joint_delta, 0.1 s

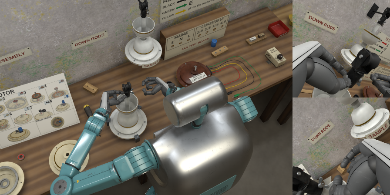R joints 27 10 -47 141 -3 -82 120, 406 45 1154, 34 91 -22, 89 -39 -24, 12, tips 17 28 106, 18 65 108, 7 43 74. L joints 21 73 -26 137 63 -21 89, 410 140 1155, 5 -95 -30, -100 -6 0, 0, tips 15 -35 124, 16 -55 125, 7 -45 63. Torso joints 369. Base. Camera -373 444 2452, 47 -26 -84, -46 -89 1

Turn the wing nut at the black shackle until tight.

R500502501501502501500501t500500500i500500500m500500500 L502490500502491490505500t503487496i502512495 B500500500
